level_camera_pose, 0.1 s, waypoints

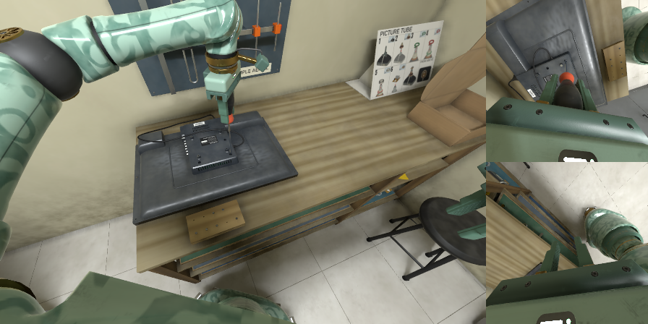R 370 295 100, -1 100 0, -20 0 -98, 30. L -42 307 398, 1 100 -3, -28 -2 -96, 35. Base. Head 11 53. Camera 1263, 0 80 60, 100 0 0
R593574275499600500480500402030 L489577349501600497472498404035 B500500500 E500500

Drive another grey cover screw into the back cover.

R592574275499600500481499402030 L490578350499600497413497450000 E499497
